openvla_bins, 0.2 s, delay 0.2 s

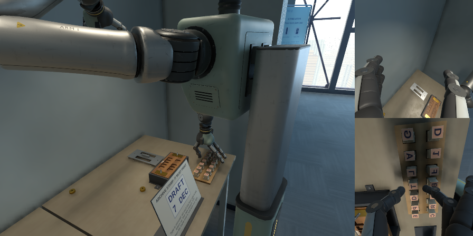R 147 206 1051, 3 93 36, 89 14 -44, 37, tips 0 -28 145, 23 103 129, 0 27 146, -23 103 129. L -273 -329 750, -13 7 99, 99 -7 13, 126, tips 0 76 145, 23 -74 147, 0 -74 147, -23 -74 147. Base. Camera 1423, -3 -93 -37

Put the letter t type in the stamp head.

128 133 130 128 128 128 38 128 130 128 128 127 129 128 127 128 128 127 129 128 128 128 128 128 128 255 128 128 128 128 128 128 128 128 128 128 128 128 128 128 128
